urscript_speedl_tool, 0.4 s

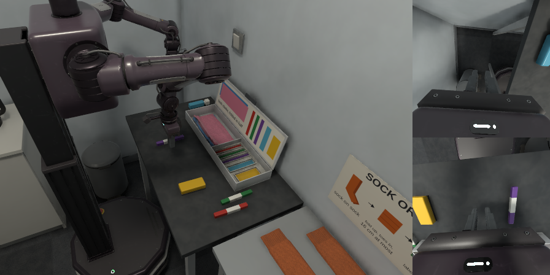R -128 760 846, 0 100 0, -43 0 90, 17. L -169 761 1395, 0 100 -1, 43 0 -90, 17. Base. Camera 847, 2 65 76, 100 -3 0

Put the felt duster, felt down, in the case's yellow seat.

speedl(in_tool([-0.001, -0.003, 0.000, 0.00, 0.00, 0.00]), a=5) # right
rq_move(215) # right
speedl(in_tool([0.001, 0.003, -0.001, 0.00, 0.00, 0.00]), a=5) # left
rq_move(215) # left
set_base([0.042, -0.160, -0.001])
